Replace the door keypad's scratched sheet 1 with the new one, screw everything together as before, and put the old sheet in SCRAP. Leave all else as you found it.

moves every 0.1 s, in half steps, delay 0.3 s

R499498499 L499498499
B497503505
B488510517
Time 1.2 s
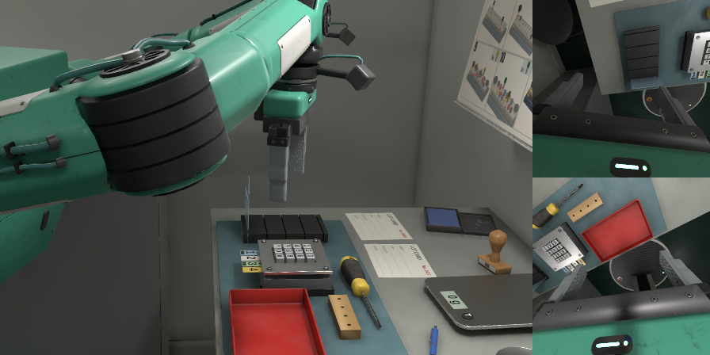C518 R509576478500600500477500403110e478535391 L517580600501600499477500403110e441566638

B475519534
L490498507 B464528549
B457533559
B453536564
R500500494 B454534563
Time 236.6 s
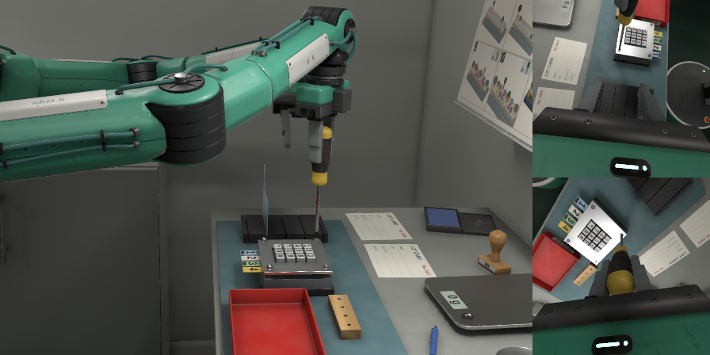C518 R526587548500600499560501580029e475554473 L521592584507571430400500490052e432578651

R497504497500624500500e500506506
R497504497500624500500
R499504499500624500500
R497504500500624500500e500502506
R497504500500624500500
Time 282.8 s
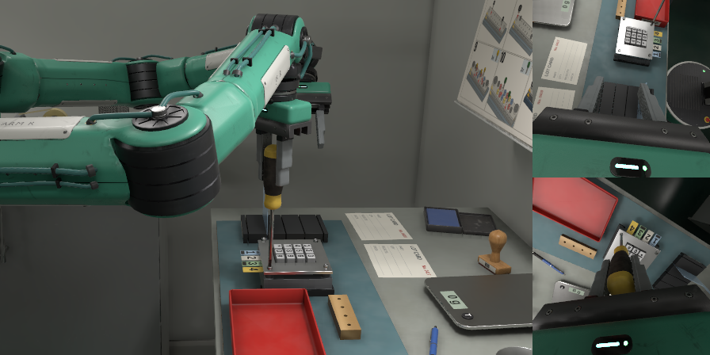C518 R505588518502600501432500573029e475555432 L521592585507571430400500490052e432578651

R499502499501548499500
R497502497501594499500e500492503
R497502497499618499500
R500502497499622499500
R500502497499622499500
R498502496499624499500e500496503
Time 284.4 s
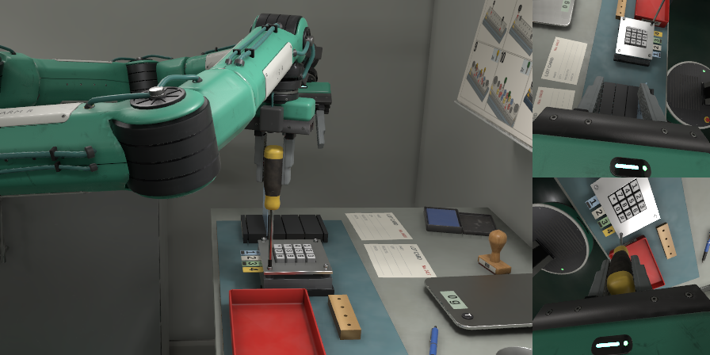C518 R505588518499600498595500468029e475551433 L521592584507571430400500490052e432578651

R499502499499624499500
R500502497499622499500e497488497
R498502496499622499500
R497502497499622499500
R499502499499622499500
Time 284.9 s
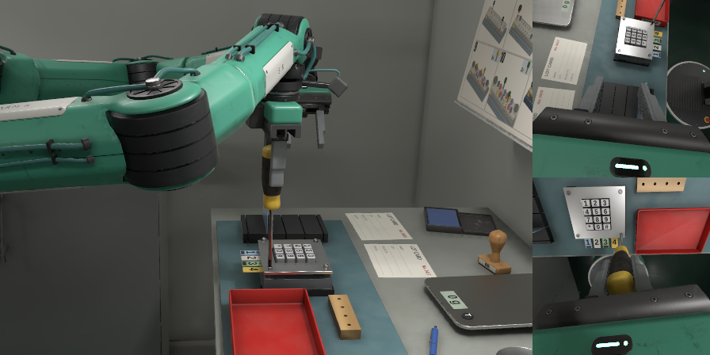C518 R505588518498600500514500401029e474548433 L521592585507571430400500490052e432578651

R500500497499614499500e497486500
R500492497500574500500
R498484496500520500500
R497484497500456500500
R496492499500406500500
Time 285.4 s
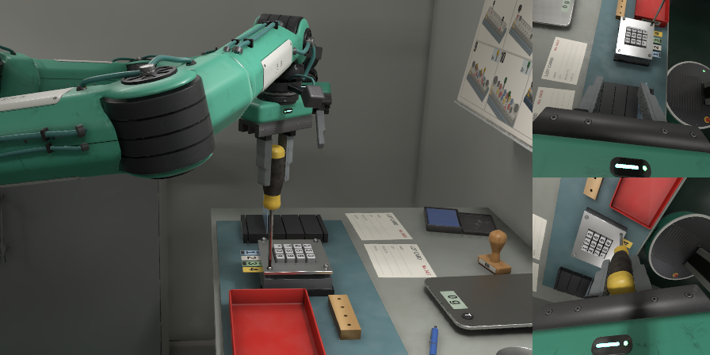C518 R505588518499600502419500441029e473544431 L521592585507571430400500490052e432578651

R497498497500382500500e504514507
R500498497501378501500
R497496497501378501500
R497498497500378500500e504512510
R499498499500380500500
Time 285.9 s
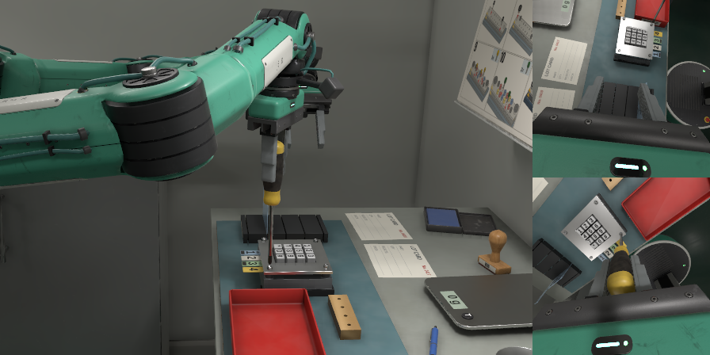C518 R505586518498600500482500402029e473546432 L521592584507571430400500490052e432578651

R499498499500380500500
R497498497501378501500e503510506
R497498497501378501500
R498498496500378500500
R499498499500378500500e503510506
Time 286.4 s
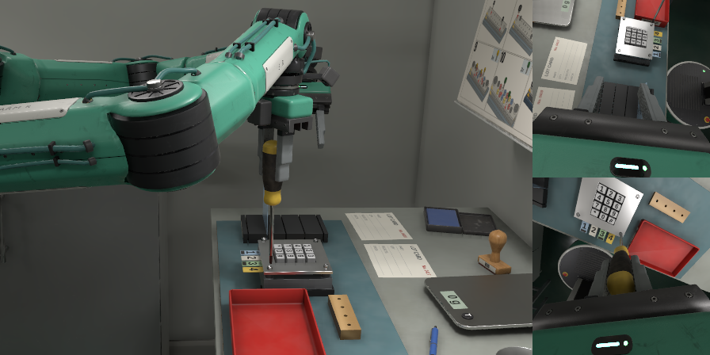C518 R505586518499600499572500431029e474549433 L521592585507571430400500490052e432578651

R499498499500378500500
R499498499501378501500
R500498497501378501500e501508501
R500498497500378500500e497486497
R499498499500378500500e496478496
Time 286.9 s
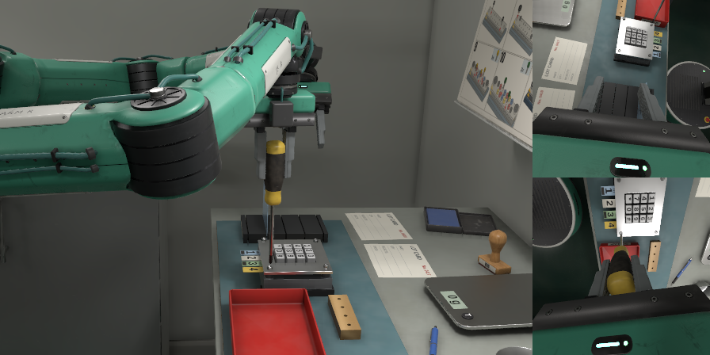C518 R505586518501600498590500544029e475552434 L521592585507571430400500490052e432578651

R496498499501378501500
R499496499501380501500e501510499
R499498499501380501500
R499496499501378501500e501508501
R497500497500386500500
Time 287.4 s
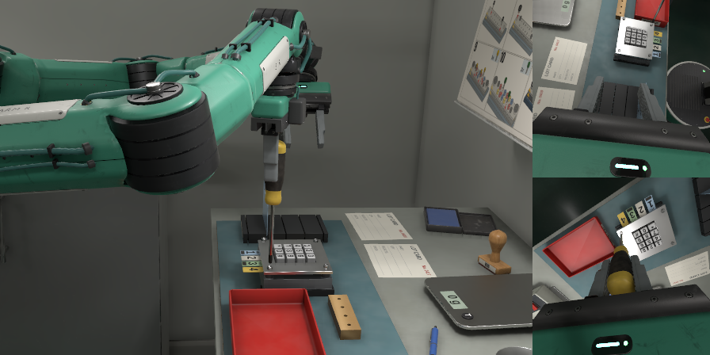C518 R505586518502600500502500600029e474550432 L521592585507571430400500490052e432578651

R497508497501426499500
R497514497
R499510499
R499504499500500500500
hold
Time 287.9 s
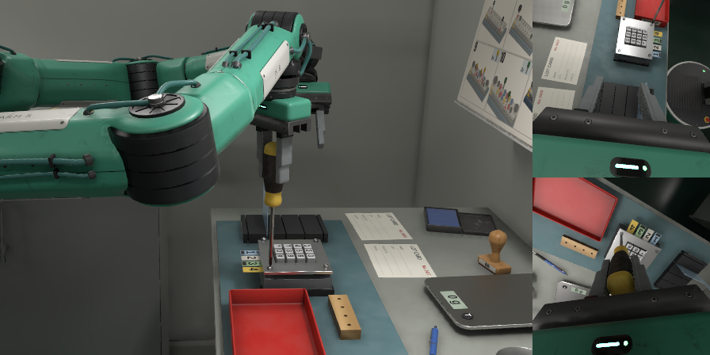C518 R505587518502600501432500573029e474552432 L521592585507571430400500490052e432578651

hold
R499502499500548500500
R499502499500598500500e499490501
R499502499499622499500
R497502497499624499500
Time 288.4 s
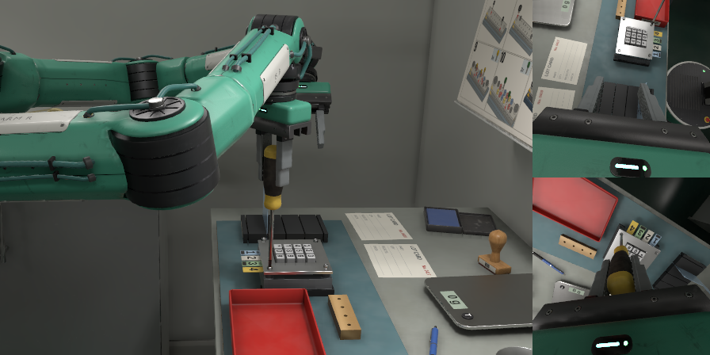C518 R505588518502600501441500581029e475553432 L521592584507571430400500490052e432578651

R497502497500624497500
R498502496500622497500e500494503
R500502497499622499500
R500502497499624499500e499488504
R499502499499624499500
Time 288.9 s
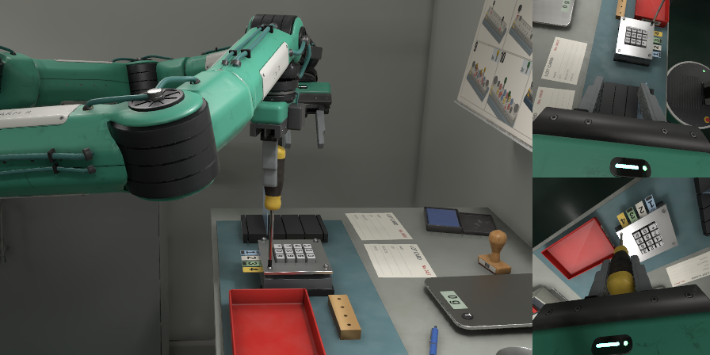C518 R505588518502600499535500594029e474551432 L521592585507571430400500490052e432578651

R498502496499624499500
R497502497499622499500e499492501
R497502497499622499500
R497502497499622499500e499490501
R499502499499624499500
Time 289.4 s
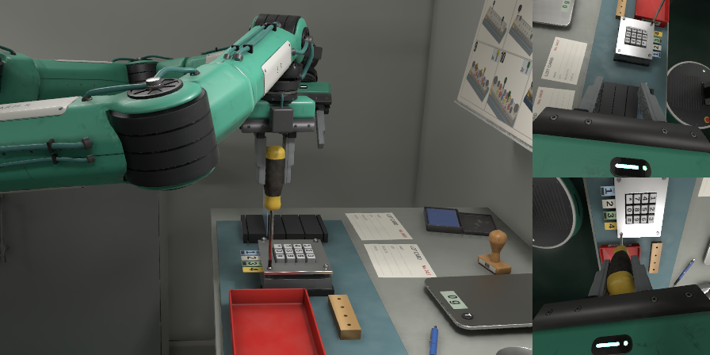C518 R505588518500600498600500501029e474547433 L521592585507571430400500490052e432578651

R499502499499624499500e497488500
R499502499499624499500
R497502497499622499500
R498502496499622499500e497486500
R498502496499622499500
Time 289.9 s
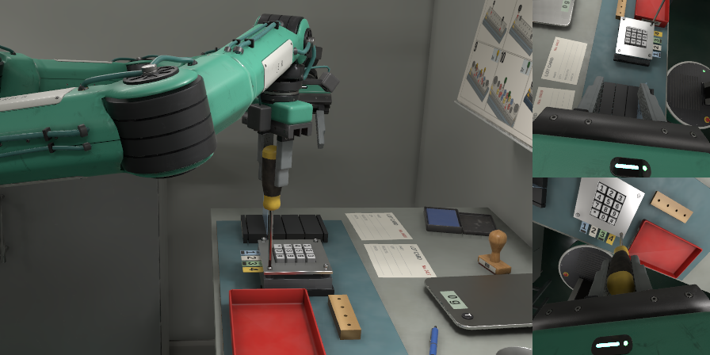C518 R505588518498600499555500416029e473545433 L521592584507571430400500490052e432578651

R499502499499624499500
R499502499499624499500e497484503
R499500499499614499500
R498492496499572499500
R498484496500520500500
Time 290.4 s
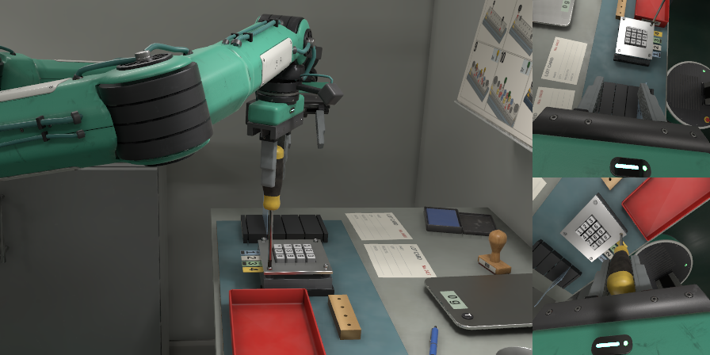C518 R505588519498600501450500413029e472541431 L521592584507571430400500490052e432578651

R498484496500456500500
R497492497500408500500e504510507
R496498499501384501500e506514508
R499498499501378501500
R499498499500378500500
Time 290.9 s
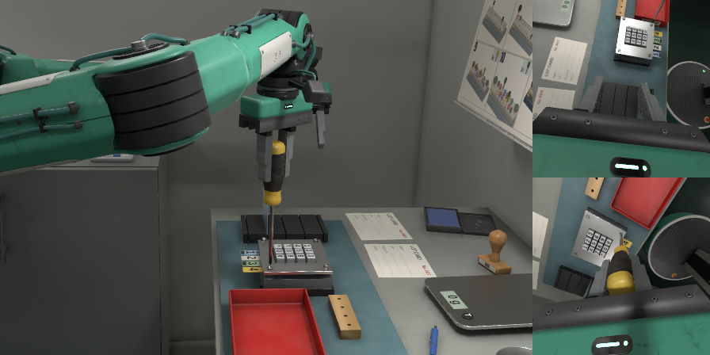C518 R505586518499600501434500425029e472539431 L521592584507571430400500490052e432578651

R497498497500378500500e506518508
R497498497500378500500
R497498497501378501500e506516508
R499498499500378503500
R500498497500378500500e503508506
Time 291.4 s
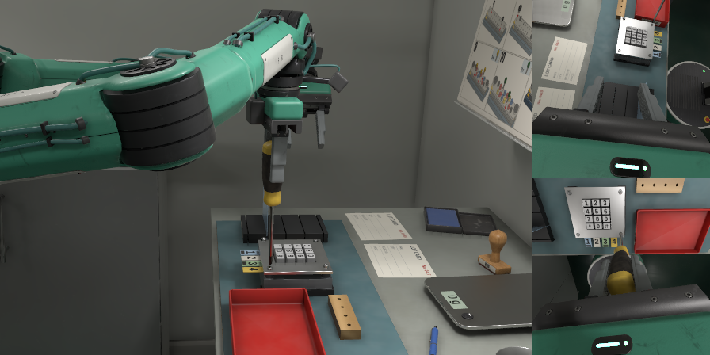C518 R505586518499600499546500411029e473543432 L521592585507571430400500490052e432578651

R499498499500378500500
R497498497500378500500
R499498499501378501500e503514503
R500498497501378501500
R499496499500378500500
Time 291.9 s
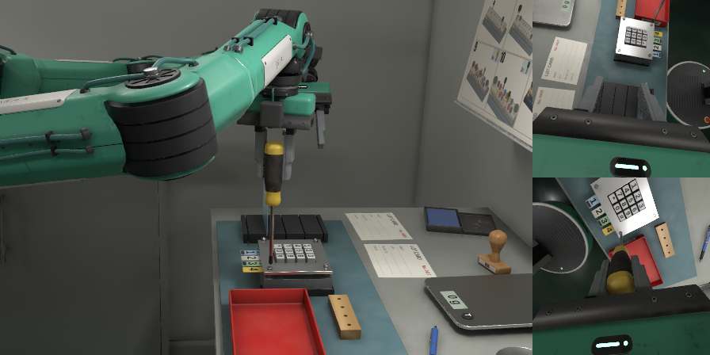C518 R505586518500600498600500490029e474546433 L521592584507571430400500490052e432578651

R497498497500380500500e501510499
R499498499501378501500
R499498499501378501500
R499500499501378501500e501512499
R499498499500378500500
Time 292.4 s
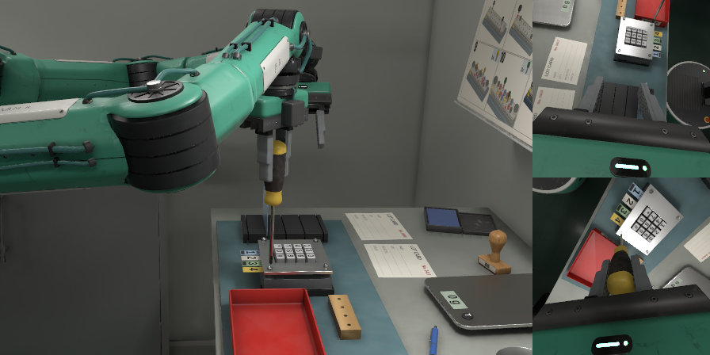C518 R506586518502600499544500590029e474549433 L521592585507571430400500490052e432578651

R497496497500378500500
R496498499501386501500e503514503
R497508497501428501500
R499514499501472501500
R499512499
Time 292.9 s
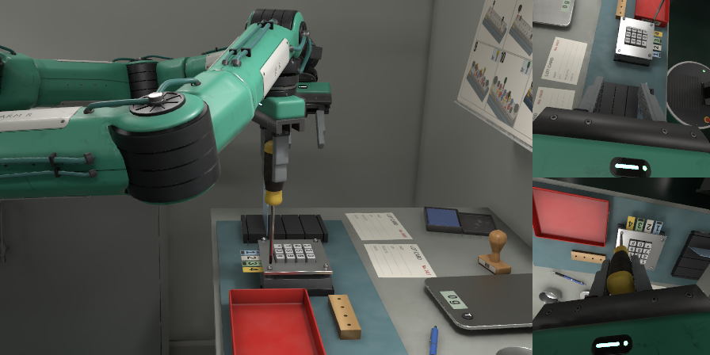C518 R505586518502600501441501581029e475552432 L521592584507571430400500490052e432578651

hold
hold
R497502497500546500500
R497502497500590500500e500496503
R497502497499612499500
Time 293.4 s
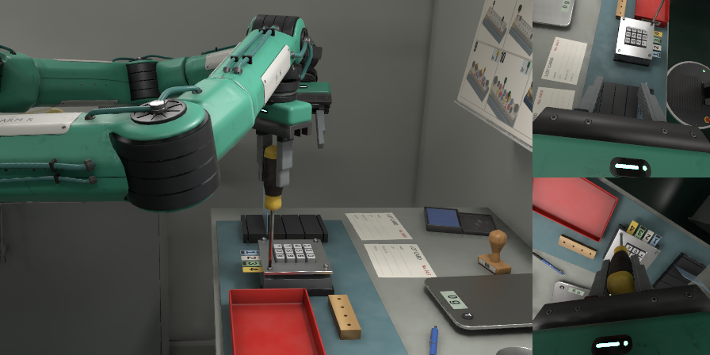C518 R506588518501600501432500573029e475554432 L521592584507571430400500490052e432578651

R499502499499614499500e500492506
R499502499499616499500
R500502497500616500500e500490506
R498502496499614499500
R497502497499614499500
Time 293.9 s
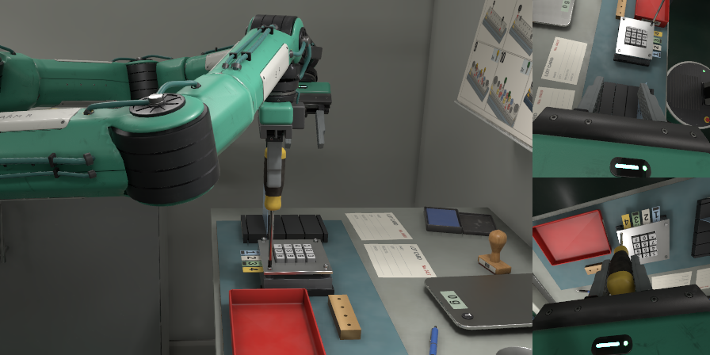C518 R505588518502600499517500599029e474552432 L521592585507571430400500490052e432578651

R497502497499614499500
R500502497499616499500e500494506
R500502497499616499500
R497502497499614499500e499486504
R497502497499614499500
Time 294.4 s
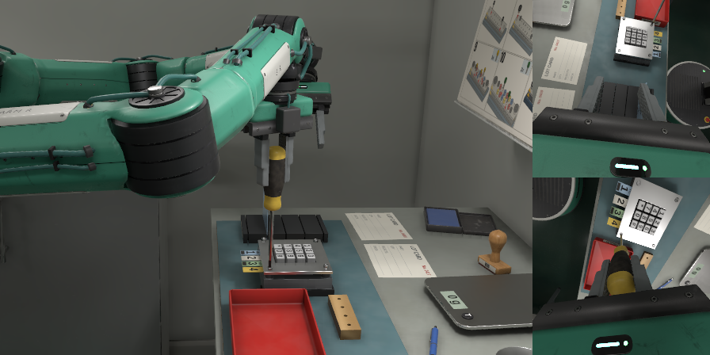C518 R505588518500600498593500537029e474550433 L521592584507571430400500490052e432578651

R497502497499608499500
R499502499499570499500
R500502497499528499500
hold
R498502496500502500500
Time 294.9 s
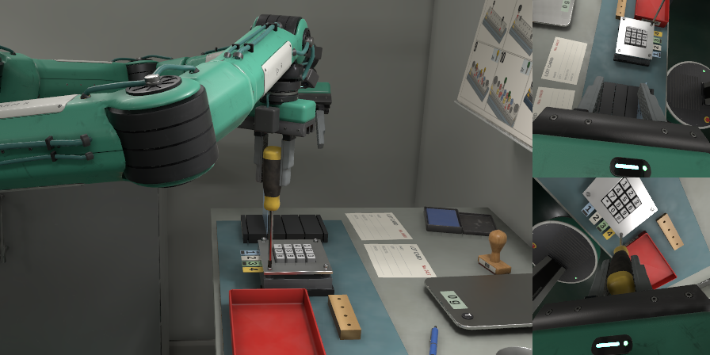C518 R505588518499600499587500451029e474547433 L521592584507571430400500490052e432578651

hold
R498502496499506499500
R499502499499532499500
R499502499499562499500e500492506
R499502499499578499500
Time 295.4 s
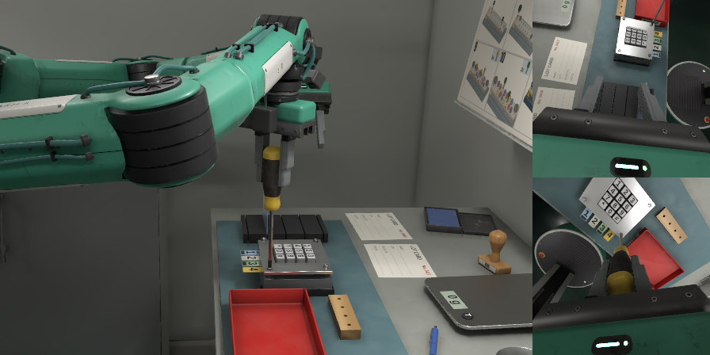C518 R505588518499600499585500448029e474547433 L521592584507571430400500490052e432578651

R498502496499576499500
R498502496500550500500
hold
hold
hold
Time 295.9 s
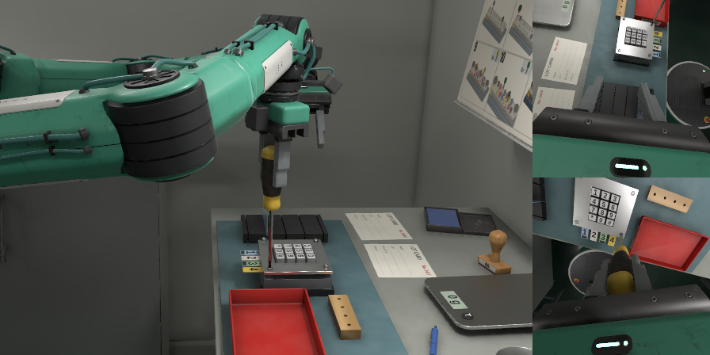C518 R505588518498600500546501411029e473546432 L521592585507571430400500490052e432578651

R499502499497534500500
R499502499497566500500e499490504
R497502497499580499500
R498502496499576499500
R498502496500552500500
